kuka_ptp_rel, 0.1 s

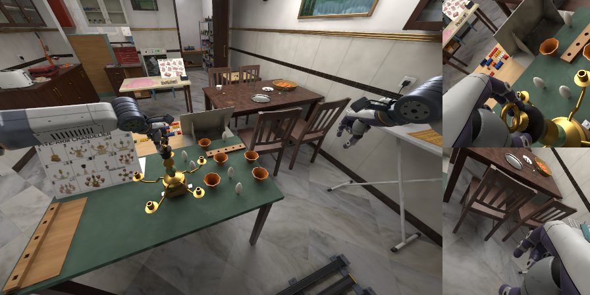R joints 100 80 -82 110 70 -73 41, 541 -418 1179, 9 -2 -100, 98 -17 9, 26, tips 15 18 124, 15 76 125, 7 43 74, -10 40 66, -21 39 59. L joints 114 51 -115 105 70 -59 63, 608 241 1095, 0 -1 -100, -100 -3 0, 32, tips 14 -23 124, 24 -70 125, 6 -70 125, -10 -40 66, -22 -39 59. Torso joints 757. Base. Head 0 40. Camera 135 0 1478, 77 0 -64, 0 -100 0

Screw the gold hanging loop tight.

R: PTP_REL {A1 0.01, A2 -0.07, A3 0.00, A4 -0.03, A5 -0.01, A6 -0.05, A7 0.03}
R: GRIP(26.7)
L: PTP_REL {A1 -0.31, A2 -3.52, A3 0.10, A4 -1.69, A5 0.43, A6 -7.36, A7 11.39}
L: GRIP(31.6)
